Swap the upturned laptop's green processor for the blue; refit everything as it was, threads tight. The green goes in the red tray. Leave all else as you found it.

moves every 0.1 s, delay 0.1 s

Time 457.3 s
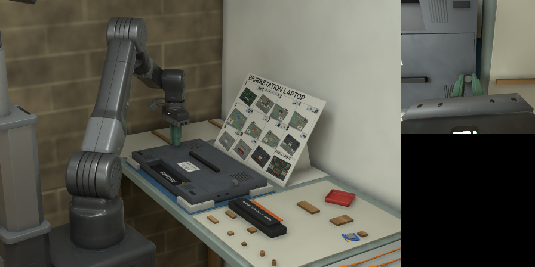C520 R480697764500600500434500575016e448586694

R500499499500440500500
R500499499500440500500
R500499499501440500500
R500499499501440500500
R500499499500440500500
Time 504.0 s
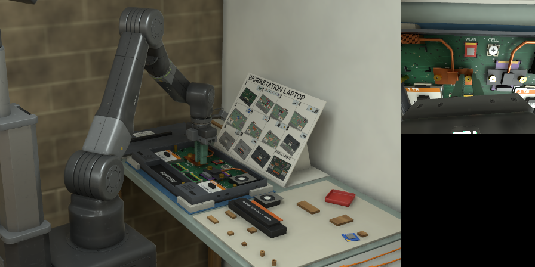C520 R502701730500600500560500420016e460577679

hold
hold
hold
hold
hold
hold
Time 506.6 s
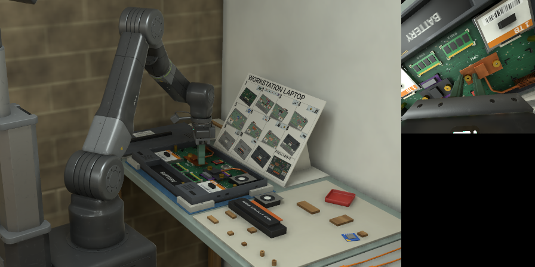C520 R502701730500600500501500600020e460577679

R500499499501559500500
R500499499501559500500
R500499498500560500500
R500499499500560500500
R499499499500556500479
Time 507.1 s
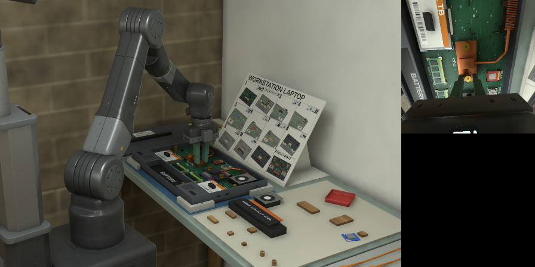C520 R502701730500600500590500543020e460577679

R499499499500535500500
R500499499500513500500
hold
hold
hold
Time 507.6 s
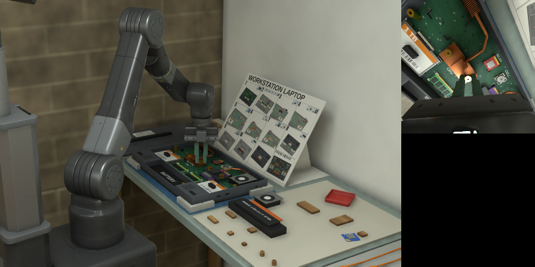C520 R502701730500600500600500502014e460577679

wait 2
R500499499501475500500
R500499499501450500500
R500499499500441500500
R500499499500440500500
R500499499500440500500
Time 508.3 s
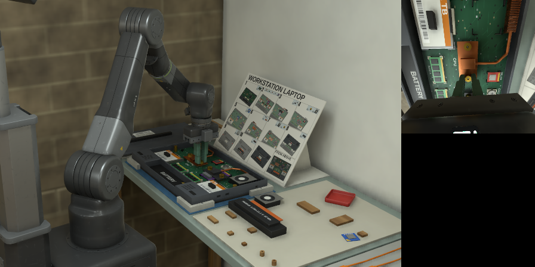C520 R502700730500600500576500565014e460577679

R500499499500440500500
R500499499501440500500
R500499499501440500500
R501499499500440500500
R501499499500440499500
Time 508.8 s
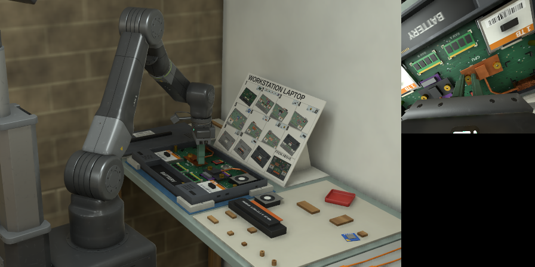C520 R502700730499600500474500597014e460577679

R500499500501440499500
R500499500501440500500
R500499500500440500500
R500499500500440500500
R500499500501440500500
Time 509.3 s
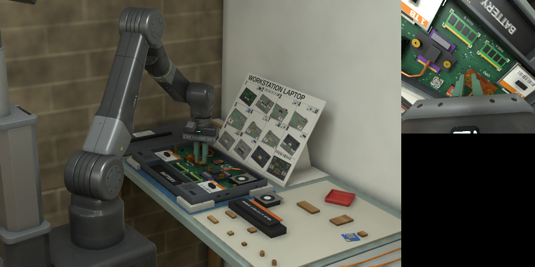C520 R502700730500600499402500518014e460577679

R500499500501440500500
R500499500501440500500
R500499500500440500500
R500499500500440500500
R499499500501440500500
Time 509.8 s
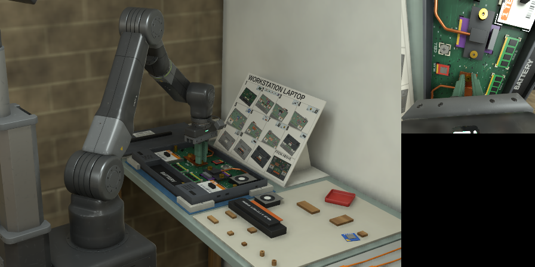C520 R502700730500600500441500420014e460577679

R499499500501440500500
R499499499500440500500
R499499499500440500500
R499499499500444500510
R499499499500465500506
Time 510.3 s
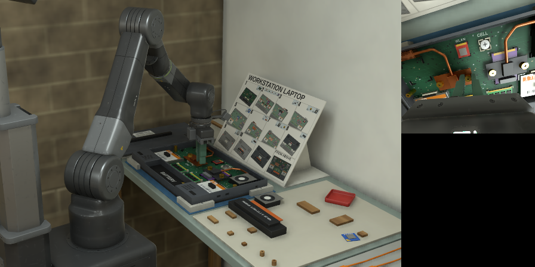C520 R502700730500600500536500407014e460577679

hold
hold
R500500499500504500500
R500500499500525500500
R500499499501547500500
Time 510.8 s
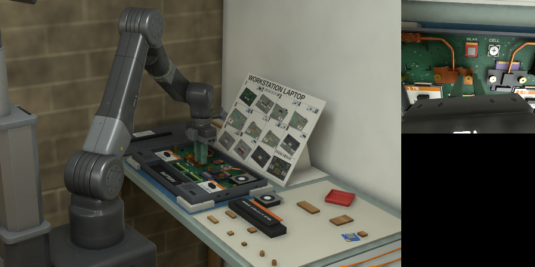C520 R502700730500600500558500418020e460577679

R500499499501558500500
R500499498500560500500
R500499499500560500500
R500499499500560500500
R499499499500560500500
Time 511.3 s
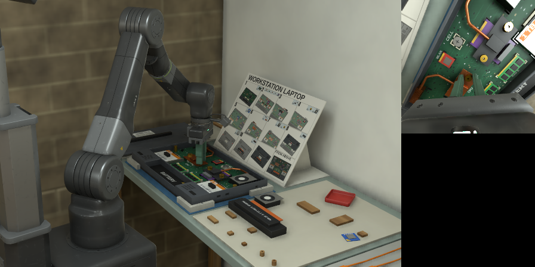C520 R502700730500600500456500410020e460577679

R500499499500560500500
R500499499500560500500
R500500499500560500500
R499500499500560500500
R499499499500560500500
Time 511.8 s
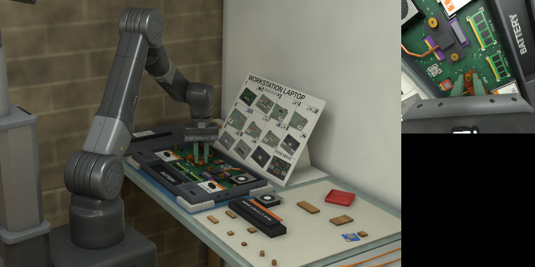C520 R502700730500600500400500501020e460577679

R500499498500560500500
R500499499501559500500
R500499499501559500500
R500499499500560500500
R500499499500560500500
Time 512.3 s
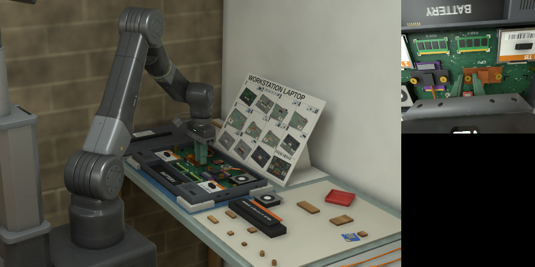C520 R502700730500600500457500590020e460577679

R500500499500560500500
R499499498501560500500
R499499498501560500500
R500499499500560500500
R500499499500560500500
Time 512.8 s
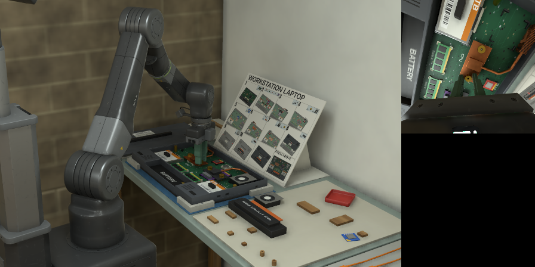C520 R502700730500600500553500585020e460577678

R500499499500560500500
R499499499501556500480
R500500499501535500500
R500500499500513500500
R500499499
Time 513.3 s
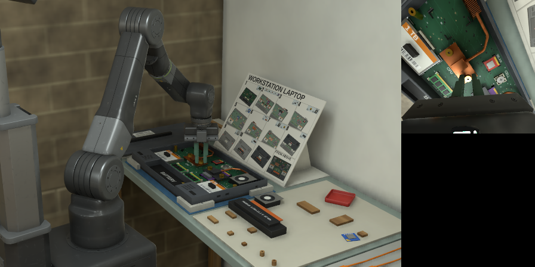C520 R502700730500600500600500502015e460577679

hold
hold
R500499499500475500500
R500499499500450500500
R500499499500440500500
R500499499500440500500
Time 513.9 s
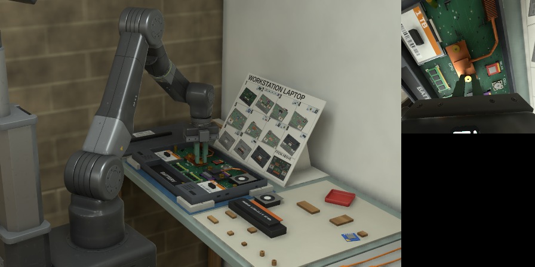C520 R502700730500600500593500537014e460577679

R500499499500440500500
R500499499500440500500
R500499499500440500500
R500499499500440500500
R500499499500440500500
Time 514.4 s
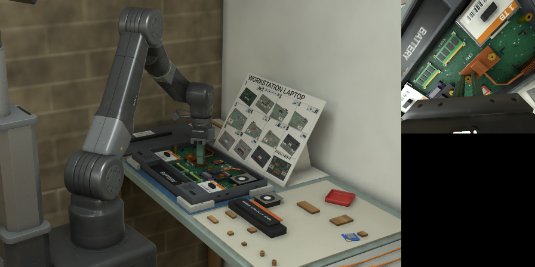C520 R502700730500600500507500600014e460577679

R500499499500440500500
R500499499500440500500
R500499500500440500500
R500499500500440500500
R500499500501440500500
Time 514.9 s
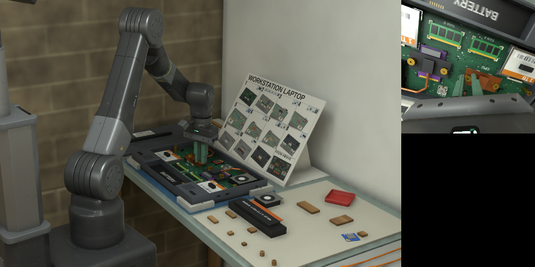C520 R502700730500600500413500550014e460577679

R500499500501440500500
R500499500500440500500
R500499500500440500500
R500499500501440500500
R500499500501440500500
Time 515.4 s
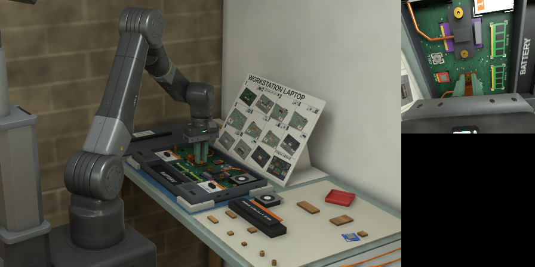C520 R502700730500600500417500444014e460577679

R500499500500440500500
R499499499500440500500
R499499499501440500500
R499499499501440500500
R499499499500444500510
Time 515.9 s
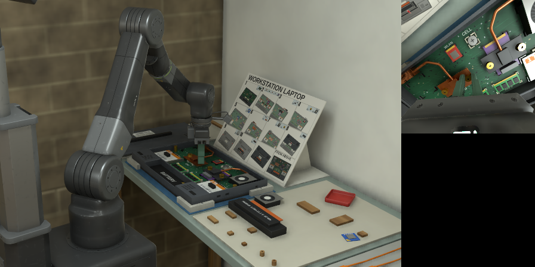C520 R502700730500600500515500401014e460577679

R499499499500465500506
hold
R500499499501498500500
R500499499501504500500
R500499499500525500500
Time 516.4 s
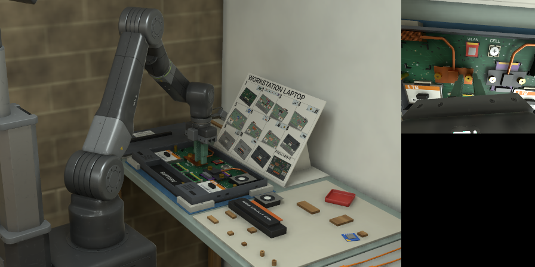C520 R502700730500600500563500423020e460577679

R500499499500548500500
R500500499500558500500
R500500498500560500500
R500499499500560500500
R499499499500560500500
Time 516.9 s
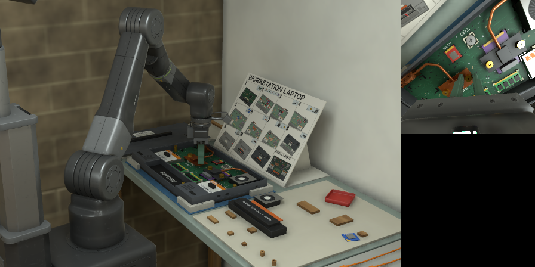C520 R502700730500600500488500401020e460577679

R499499499500560500500
R500499499500560500500
R500499499500560500500
R500499499500560500500
R499499499500560500500
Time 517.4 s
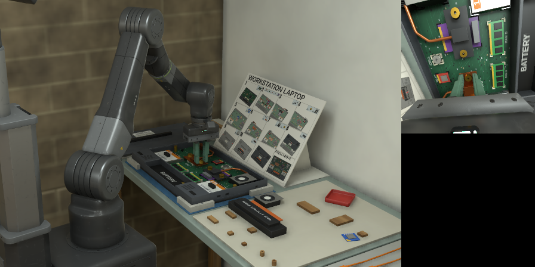C520 R502700730500600500405500468020e460577679

R500499499500560500500
R500500498500560500500
R500500498500560500500
R499499499501559500500
R499499499501559500500
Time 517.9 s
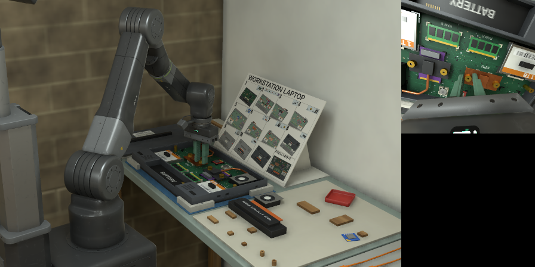C520 R502700730500600500430500571020e460577679

R500499499500560500500
R500499499500560500500
R500499499500560500500
R499499499500560500500
R500499499500560500500
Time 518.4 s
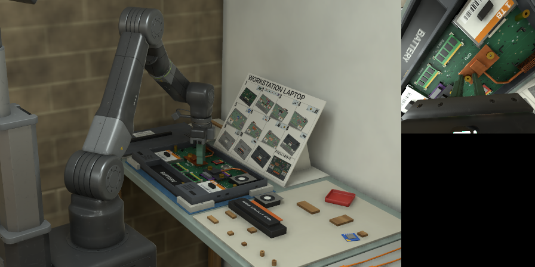C520 R502700730500600500533500594020e460577679

R500499499501560500500
R500499498501560500500
R500499498500556500480
R500500499500535500500
R499500500500513500500
